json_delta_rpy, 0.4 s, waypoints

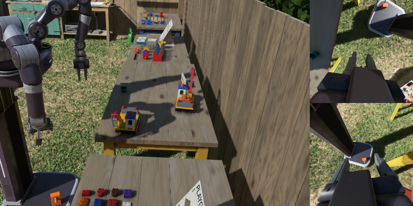R 179 -228 899, -26 66 -71, 91 40 3, 78. L 270 265 982, -1 0 -100, -98 -22 1, 30. Base. Camera 731 -1386 1677, 1 89 -46, 100 1 4

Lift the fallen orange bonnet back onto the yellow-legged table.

{"right": {"position": {"x": -3.6, "y": 0.7, "z": -106.4}, "rotation": {"roll": -0.9, "pitch": 1.7, "yaw": -1.4}}, "left": {"position": {"x": -0.7, "y": 0.3, "z": -99.8}}}
